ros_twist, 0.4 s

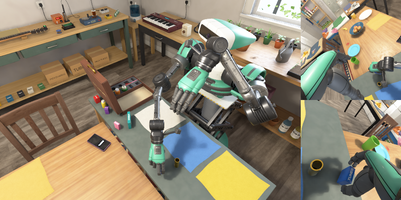R 633 151 834, 0 1 -100, 63 77 1, 60, tips 15 9 124, 24 84 125, 7 84 125, -10 40 66, -22 39 59. L 534 174 1244, 0 -1 -100, -100 0 0, 96, tips 15 12 123, 21 -106 124, 4 -106 125, -13 -107 122, -28 -104 102. Base. Camera 930 495 1717, -43 -59 -68, -78 62 -4

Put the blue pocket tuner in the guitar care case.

right_twist: {linear: {x: 0.000, y: 0.000, z: 0.000}, angular: {x: 0.00, y: 0.00, z: 0.00}}
right_gripper: {position: 0.050}
right_thumb: {thumb_x: 0.000, thumb_y: 0.016, thumb_z: 0.000}
right_index: {index_x: 0.000, index_y: -0.012, index_z: 0.000}
right_middle: {middle_x: 0.000, middle_y: -0.015, middle_z: 0.000}
right_ring: {ring_x: 0.000, ring_y: 0.000, ring_z: 0.000}
right_little: {little_x: 0.000, little_y: 0.000, little_z: 0.000}
left_twist: {linear: {x: 0.000, y: 0.000, z: 0.000}, angular: {x: 0.00, y: 0.00, z: 0.00}}
left_gripper: {position: 0.096}
left_thumb: {thumb_x: 0.000, thumb_y: 0.000, thumb_z: 0.000}
left_index: {index_x: 0.000, index_y: 0.000, index_z: 0.000}
left_middle: {middle_x: 0.000, middle_y: 0.000, middle_z: 0.000}
left_ring: {ring_x: 0.000, ring_y: 0.000, ring_z: 0.000}
left_little: {little_x: 0.000, little_y: 0.000, little_z: 0.000}
cmd_vel: {linear: {x: 0.000, y: 0.000}, angular: {z: 0.000}}
